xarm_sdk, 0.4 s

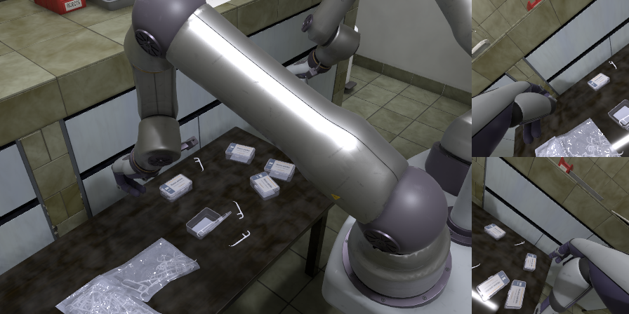R 523 -245 269, 0 0 -100, 100 0 0, 106, tips 16 -12 136, 28 115 137, 5 116 138, -18 116 134. L 547 265 250, 0 0 -100, -100 0 0, 0, tips 37 -90 103, 30 -129 130, 5 -29 90, -11 -28 91. Camera -106 651 941, 54 -57 -62, -73 -68 0
right.set_servo_cartesian([522.6, -245.2, 269.0, 180.0, 0.0, 90.0])
right.set_gripper_position(850)
right.move_thumb(16.4, -12.1, 135.7)
right.move_index(28.4, 114.7, 137.3)
right.move_middle(5.5, 115.7, 137.9)
right.move_ring(-17.6, 115.8, 133.9)
left.set_servo_cartesian([547.1, 264.8, 249.9, 180.0, 0.0, -90.0])
left.set_gripper_position(0)
left.move_thumb(37.2, -89.5, 103.4)
left.move_index(30.0, -129.3, 130.3)
left.move_middle(5.5, -29.2, 90.3)
left.move_ring(-10.6, -28.3, 90.6)

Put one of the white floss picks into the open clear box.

left.set_servo_cartesian([540.4, 256.6, 242.0, 179.5, 0.5, -91.0])
left.move_thumb(36.4, -85.3, 104.2)
left.move_index(29.4, -123.9, 133.1)
left.move_middle(5.5, -27.6, 83.7)
left.move_ring(-10.6, -24.8, 76.7)
